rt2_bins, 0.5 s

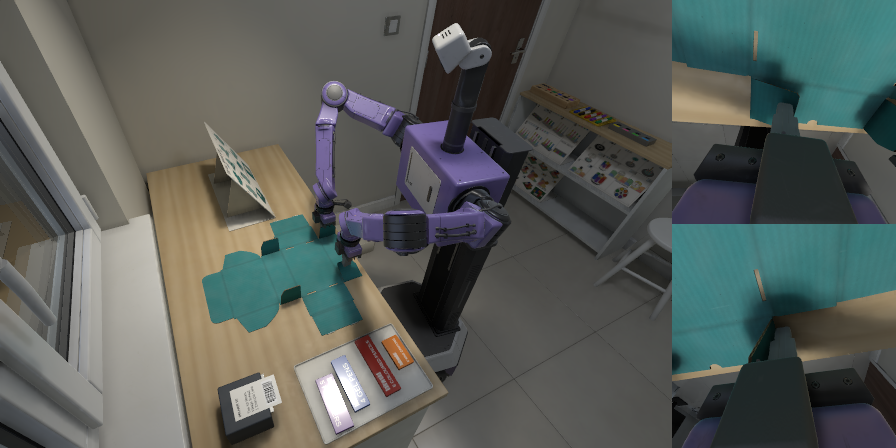R 398 -173 752, 1 0 -100, 15 -99 0, 0. L 368 18 783, 1 -10 -100, 15 -98 10, 0. Base. Camera 653 797 1746, -22 -70 -69, -96 28 2

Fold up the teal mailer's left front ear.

0 128 128 128 128 128 128 255 128 123 119 128 128 127 255 128 128 128
